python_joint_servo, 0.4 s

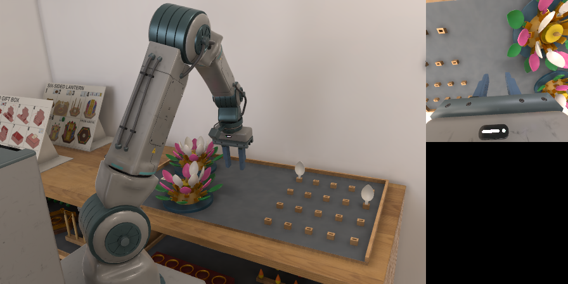R joints 29 24 36 109 -19 44 14, 554 1 125, 15 1 -99, -4 100 1, 37. Torso joints 463. Base. Camera -364 -496 568, 80 50 -33, 51 -86 -5
arm.servo_j([0.513, 0.412, 0.631, 1.905, -0.339, 0.773, 0.244])
arm.gripper.move(0.037)
torso.move(0.463)
base.move(0.000, 0.000, 0.000)

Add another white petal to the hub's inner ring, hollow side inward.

arm.servo_j([0.734, 0.494, 0.635, 1.832, -0.352, 0.698, 0.020])
